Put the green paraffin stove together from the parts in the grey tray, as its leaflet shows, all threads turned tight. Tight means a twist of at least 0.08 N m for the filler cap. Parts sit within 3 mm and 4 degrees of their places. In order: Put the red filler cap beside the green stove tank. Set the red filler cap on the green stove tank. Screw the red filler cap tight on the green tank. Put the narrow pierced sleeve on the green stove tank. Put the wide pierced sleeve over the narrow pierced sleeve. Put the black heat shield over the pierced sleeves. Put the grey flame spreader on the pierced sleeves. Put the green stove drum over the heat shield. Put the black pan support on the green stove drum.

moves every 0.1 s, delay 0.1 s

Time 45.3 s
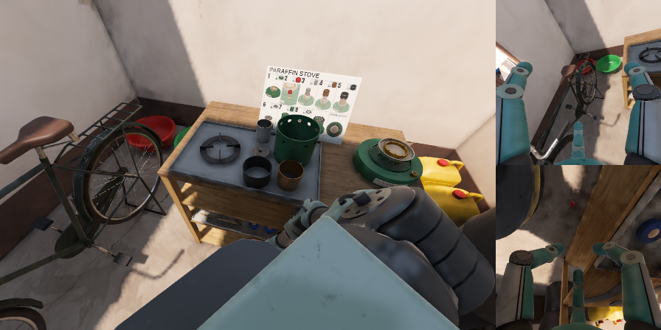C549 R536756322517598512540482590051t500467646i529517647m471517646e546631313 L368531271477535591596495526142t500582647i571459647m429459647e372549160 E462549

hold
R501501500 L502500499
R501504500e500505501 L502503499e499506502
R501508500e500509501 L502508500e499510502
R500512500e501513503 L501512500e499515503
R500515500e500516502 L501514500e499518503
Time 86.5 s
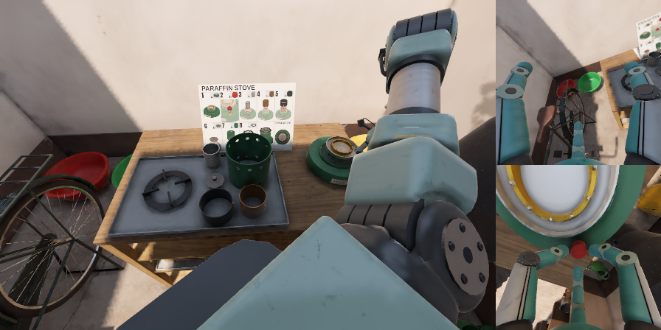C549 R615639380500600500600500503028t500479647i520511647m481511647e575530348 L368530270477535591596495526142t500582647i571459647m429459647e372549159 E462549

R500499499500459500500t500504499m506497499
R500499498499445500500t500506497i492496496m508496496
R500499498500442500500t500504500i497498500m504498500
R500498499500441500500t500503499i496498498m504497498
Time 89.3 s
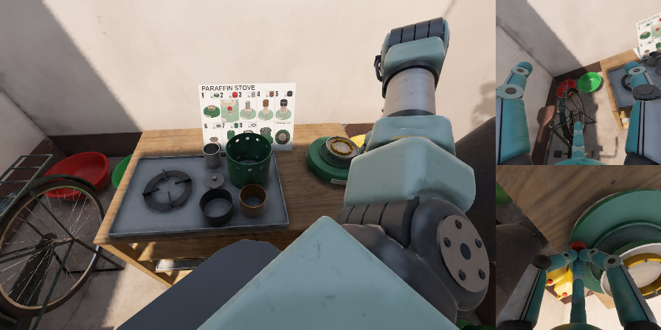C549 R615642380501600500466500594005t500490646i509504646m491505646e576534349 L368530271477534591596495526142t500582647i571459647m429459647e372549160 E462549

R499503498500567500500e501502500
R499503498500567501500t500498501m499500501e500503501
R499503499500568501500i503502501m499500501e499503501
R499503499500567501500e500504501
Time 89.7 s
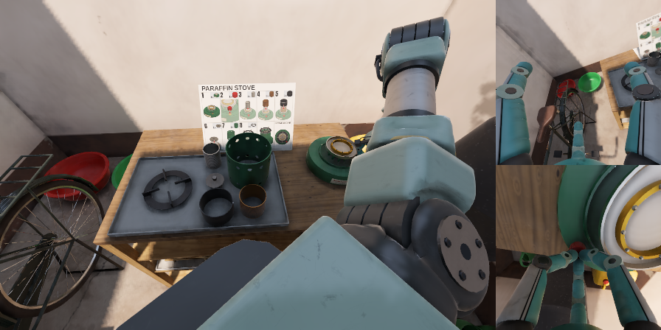C549 R615642380501600500556500583006t500490646i509505646m491506647e576534350 L368530271477534591596495526142t500582647i571459647m429459647e372549160 E462549

R499503499500567501500t500497501e501503500
R499503498500567501500i502502501m499500501e502502499
R498503499501568500500e501501500
R499503499501568500500m498499501e500502501
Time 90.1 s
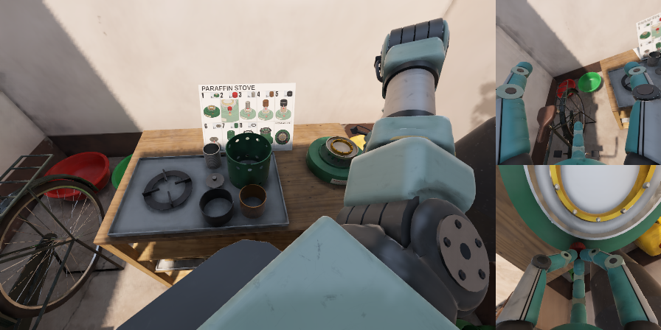C549 R615642380501600500597499525007t500489646i510506646m491507647e576534349 L368530271477535591596495526142t500582647i571459647m429459647e372549160 E462549

R498503499501567500500m498498501e499503502
R499503499500567501500e499504501
R498503499500567501500e499502500
R499503500501567501500i501500502m498497501e500502500
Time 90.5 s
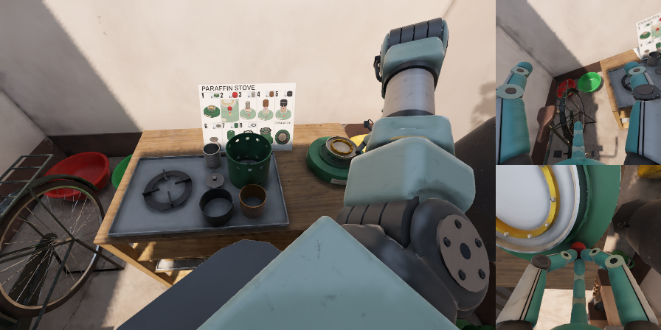C549 R615642380501600499584499445008t500489646i511507647m491507647e576534350 L368530271477535591596495526142t500582647i571459647m429459647e372549160 E462549

R499503500501567500500m497497501e502502500
R499503499501568500500t500498501i500499501m497497501e501501500
R499503499500568501500t500501500e500504501
R499503499500568501500
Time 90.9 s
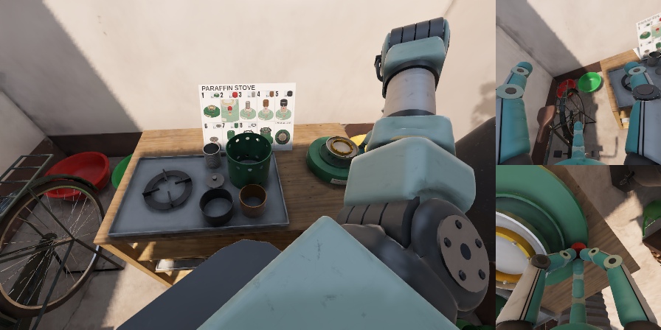C549 R615642380501600500515500401008t500487647i511505647m490504647e576534350 L368530271477534591596495526142t500582647i571459647m429459647e372549160 E462549

R499504499500563501500
R499503500500544500500i499501500
Rt500501499m498500500
R499503500501507501500
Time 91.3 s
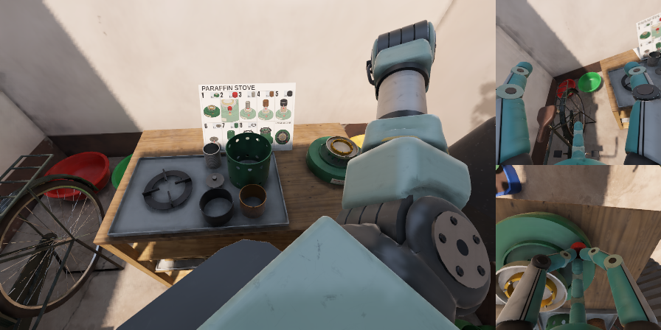C549 R615642380501600499458500409007t500488647i511505647m490504647e573536351 L368530271477535591596495526142t500582647i571459647m429459647e372549160 E462549

Rt500502499m498501500
Rm498501501
Ri498501501
R498497500m499502501
R498492500500497501500i498501500e501492498
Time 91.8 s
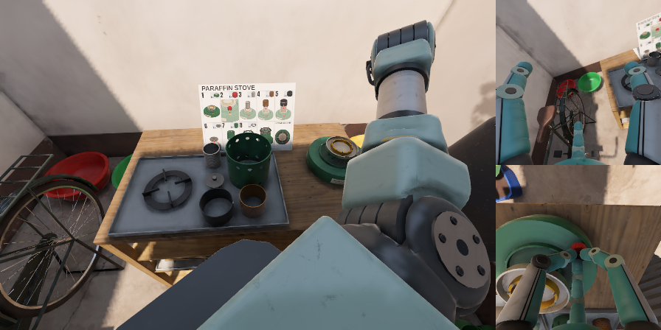C549 R615642380500600500457500410007t500490646i510505647m489505647e573535351 L368530271477534591596495526142t500582647i571459647m429459647e372549160 E462549

R499492500500479500500t500499500m500501500e505490496
R501494498500459500500i500500499m501500499
R501497497500445500500
R500498498500440501500m501500500
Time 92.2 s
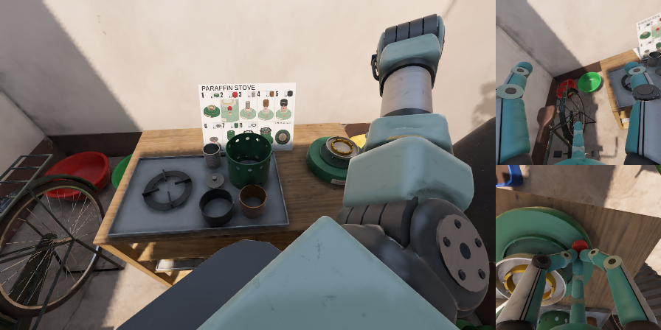C549 R615640379500600500488500401007t500489646i509506647m489505647e576532348 L368530270477535591596495526142t500582647i571459647m429459647e372549159 E462549

R500498499500439500500
R500499499500439500500
R500499499500440500500
R500498499500440500500
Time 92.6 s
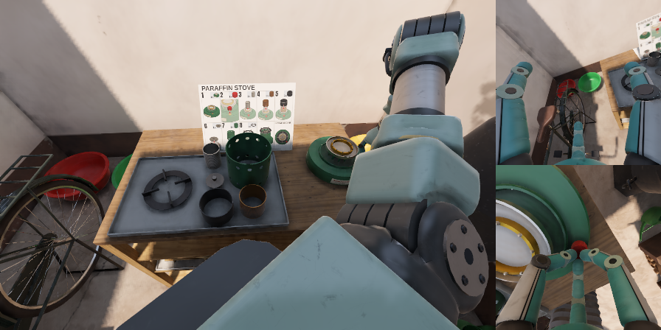C549 R615640380500600499567499426007t500489646i509506646m490506647e580530346 L368530270477535591596495526142t500582647i571459647m429459647e372549159 E462549

R500498499500440500500e506499497
R500498499500439500500e501500500
R500498499500439500500e498501502
R500498499500439501500e499501501
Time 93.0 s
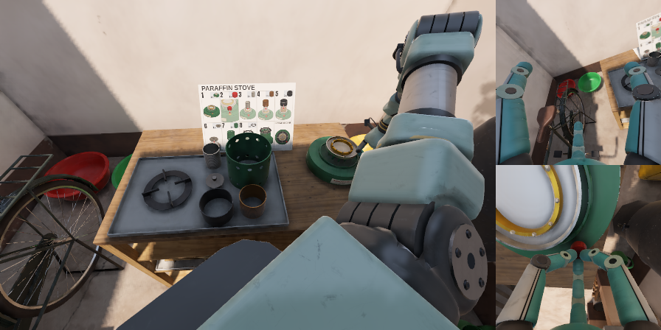C549 R615640380500600500599499484007t500489646i509506646m490506647e581530345 L368530270477535591596495526142t500582647i571459647m429459647e372549159 E462549

R500499499500440501500e499501500
R500499498500440500500e501501500
R500499499500439500500e498501501
R500498498500439500500e498500501
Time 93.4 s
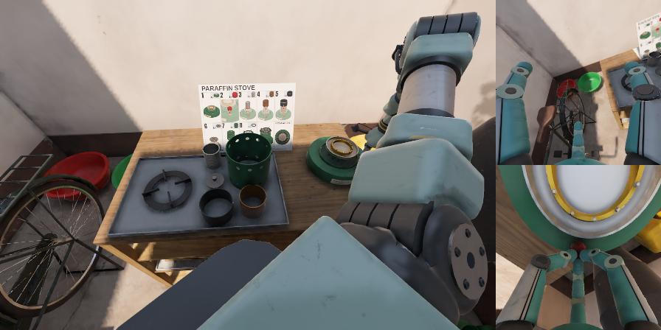C549 R615640380500600500583500556007t500489646i509506646m490506647e582530345 L368530270477535591596495526142t500582647i571459647m429459647e372549159 E462549

R500498499500439500500e497501502
R500498499500439500500e500500500
R500498499500439500500e500500500
R500498499500439500500e499501501
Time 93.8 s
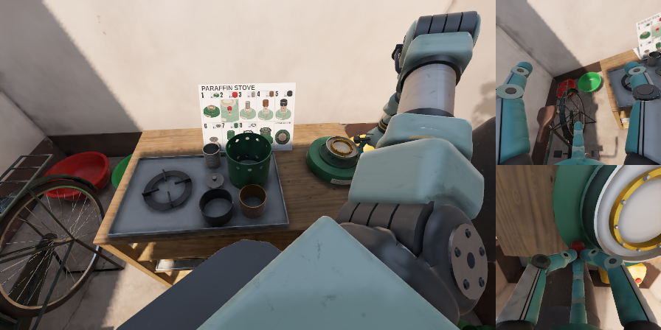C549 R615640380500600500520500598007t500489646i509506646m490506647e582530345 L368530270477535591596495526142t500582647i571459647m429459647e372549159 E462549

R500499498500440500500e499501501
R500500498500443500500e500502501
R500504498500461500500
R500508499500484500500
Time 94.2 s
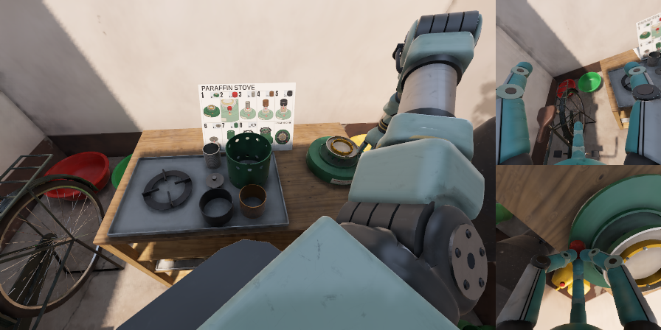C549 R615641380500600500449500586007t500489646i509506646m490506647e582530345 L368530270477535591596495526142t500582647i571459647m429459647e372549159 E462549

R500507499500517500500
R500503499500542500500
R500502498500557500500
R500502498500561500500t500500501
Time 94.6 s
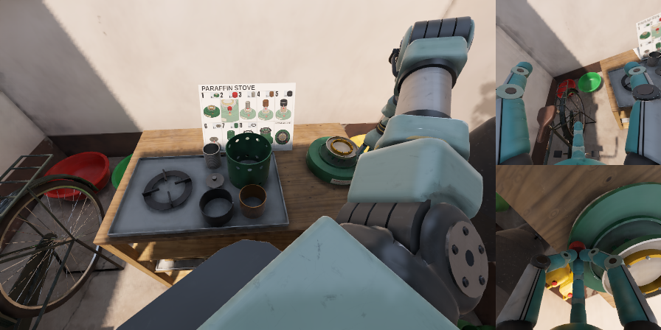C549 R615642380500600500470500595006t500489646i509505646m491506646e579532348 L368530271477534591596495526142t500582647i571459647m429459647e372549160 E462549

R500502498500563500500e488506507
R500502498500563501500i501500501e494505504
R500502498500563501500e498503501
R500502498500563501500e500504501
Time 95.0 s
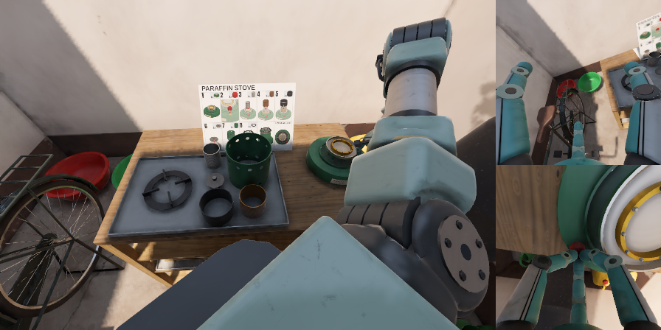C549 R615642380501600500545500589005t500490646i509506646m491506646e576534349 L368531271477535591596495526142t500582647i571459647m429459647e372549159 E462549

R499502498500563500500e499504502
R499502498500563500500t500498501i502500501m498499501e500501500
R499502498500563500500
R499503498501563500500m498498501e499502501
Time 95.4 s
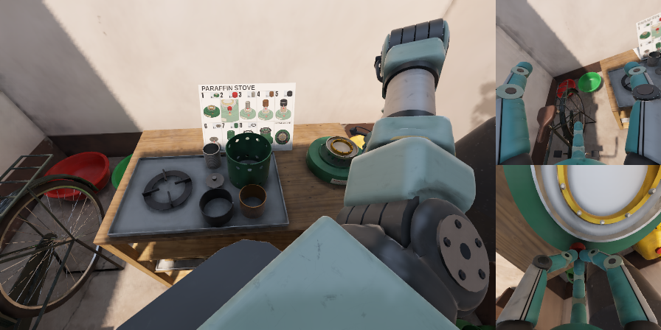C549 R615642380501600499595500532005t500490646i509505646m491506646e576534349 L368530271477535591596495526142t500582647i571459647m429459647e372549160 E462549

R499503499500563500500t500497501e501504501
R499503499500563500500e503502499
R499503499500563501500i502501501m497498501
R499503499501563500500e499502501
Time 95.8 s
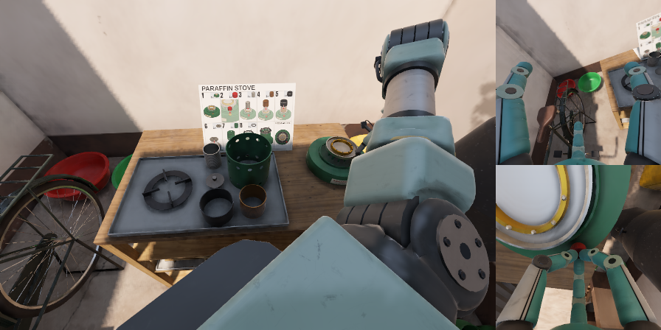C549 R615643380501600499590499457005t500490646i509505646m492506646e576534350 L368531271477535591596495526142t500582647i571459647m429459647e372549160 E462549

R499503499501563500500e499502501
R499503499500563500500t500497501e502501499
R500503499500563501500m496498501e501502499
R499503499500563501500t500497502e500504501
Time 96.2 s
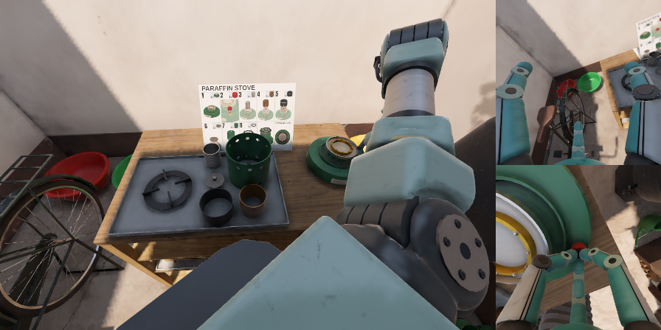C549 R615643380501600500534499406006t500489646i510505647m491505646e576534349 L368530271477535591596495526142t500582647i571459647m429459647e372549160 E462549

R499503499501563501500i501502501
R499503499500559500500t500500501m497500501
R499503499500541500500t500502499m497501501
R499502499500521500500
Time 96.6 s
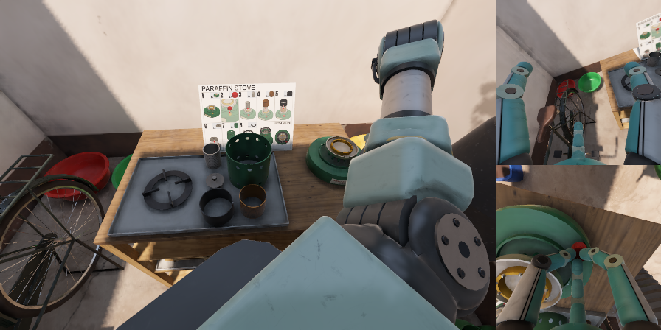C549 R615643380501600500461500408008t500487648i511505646m490504646e573536351 L368530271477534591596495526142t500582647i571459647m429459647e372549160 E462549

Ri500503501m497502501
Ri499503501
Rt500502498
R499501499t500497498i503505501m494505501
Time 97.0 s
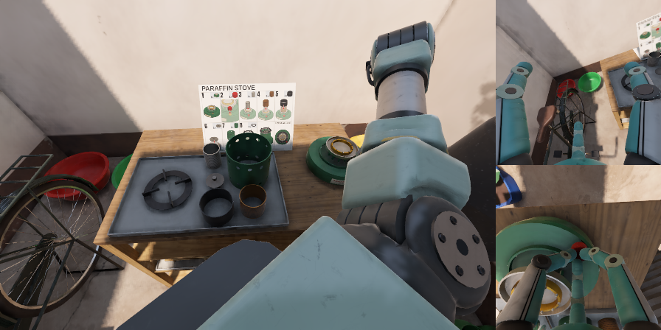C549 R615643380501600500452500412008t500488647i511505646m489504646e573536351 L368530271477535591596495526142t500582647i571459647m429459647e372549160 E462549

R499491499t500487499i512511501m486510501
R499482499500497501500t500483500i517514500m481513500
R500482499500480501500t500488501i514509500m487509500e504483494
R500489498500460500500i505501500m496502500
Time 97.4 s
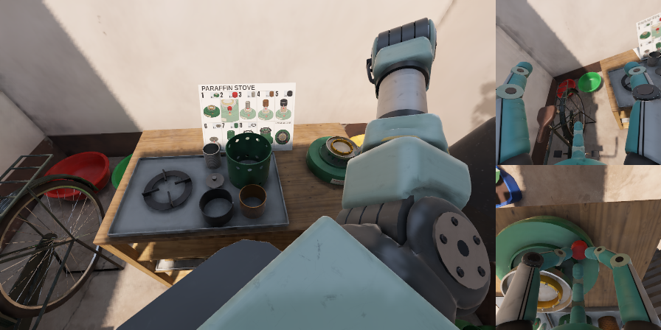C549 R615639380500600499454500411038t500475646i522515647m476514647e573532350 L368530270477535591596495526142t500582647i571459647m429459647e372549159 E462549

R501496497500446500500i500498500m502499500
R501498498500441500500i498497500m503498500
R500499499500440501500
R500499500500440500500e515495491
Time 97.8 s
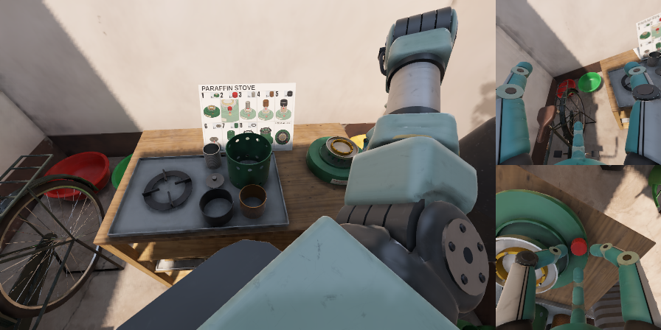C549 R615638380500600499518499402041t500472647i524514647m475514647e577529347 L368530270477534591596495526142t500582647i571459647m429459647e372549159 E462549

R500499499500440500500e511496493
R500498498500441500500e507498496
R500498498500441500500e501499499
R500498499500441500500e500500500
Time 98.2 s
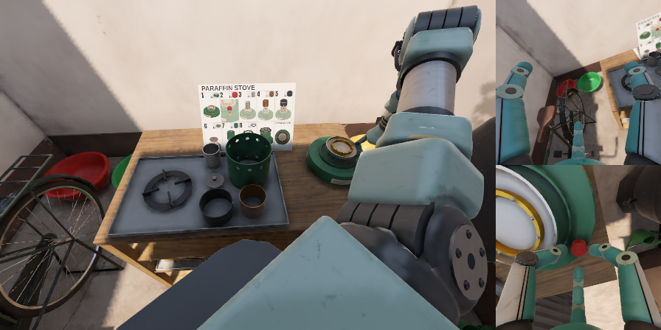C549 R615638380500600500581499441040t500472647i524514647m476514647e581528345 L368530270477535591596495526142t500582647i571459647m429459647e372549159 E462549

R500499499500440500500e501501500
R500499499500440501500e499502501
R500499498500440501500e498501501
R500499498500444500500e497501502
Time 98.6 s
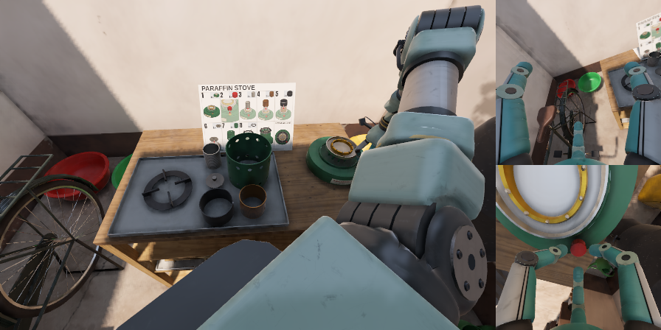C549 R615638380500600500599500512040t500472647i524514647m476514647e581528345 L368530270477535591596495526142t500582647i571459647m429459647e372549159 E462549

R500505499500461500500
R500512499e498512504
R500516498
R500514499
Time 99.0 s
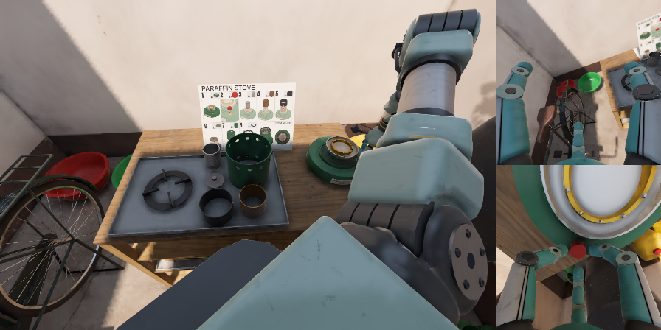C549 R615641380500600500585500553040t500472647i524514647m476514647e581531346 L368530270477535591596495526142t500582647i571459647m429459647e372549159 E462549

R500510499
R500506499
hold
R500500499
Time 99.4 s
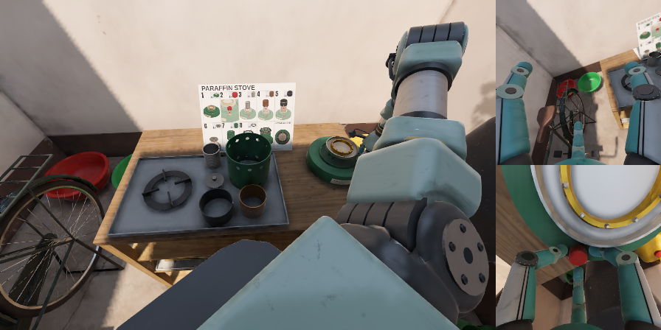C549 R615645380500600499585500553040t500472647i524514647m476514647e581534346 L368530270477535591596495526142t500582647i571459647m429459647e372549159 E462549

hold
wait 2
Rt500505500i495497500m504498500
R500498498500501500500
R500498498500502500500t500505500i495497500m504498500
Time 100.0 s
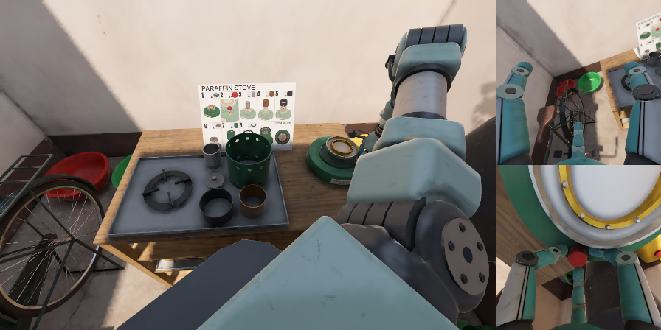C549 R615645380500600500585500553035t500475647i522513647m477513647e581534347 L368530270477535591596495526142t500582647i571459647m429459647e372549159 E462549

R500498498500503500500t500505500i495497500m504497500
R500499498500503500500t500505500i495497500m504497500
R500499499500504500500t500501500i499499500m501499500
R500499499500506500500t500506497i492495496m508495496
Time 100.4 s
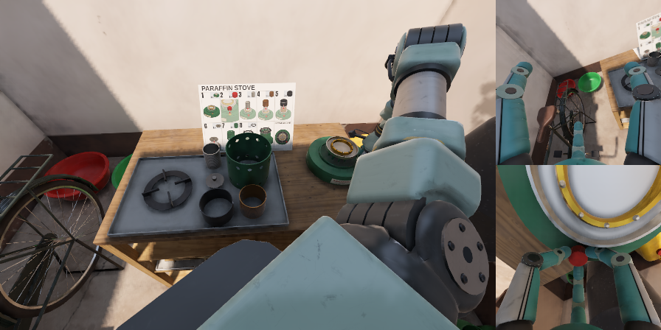C549 R615645380500600499587500550028t500479647i518510648m480512647e581534347 L368530270477535591596495526142t500582647i571459647m429459647e372549159 E462549

R500499499500508500500t500511494i484491491m515491492
R500499499500509500500t500515493i480489488m520488489
R500498499500510500500
R500498498501510500500i481490489
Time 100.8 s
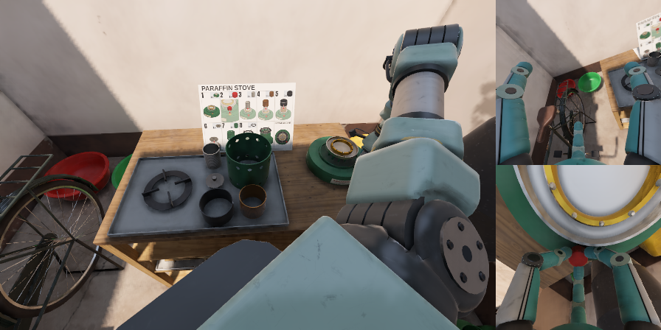C549 R615646380500600499591500541025t500480646i517509646m481511646e580535347 L368530270477535591596495526142t500582647i571459647m429459647e372549159 E462549

R500498498501510500500
R500498498500510500500m518488490
R500498499500510500500
R500498499500511500500
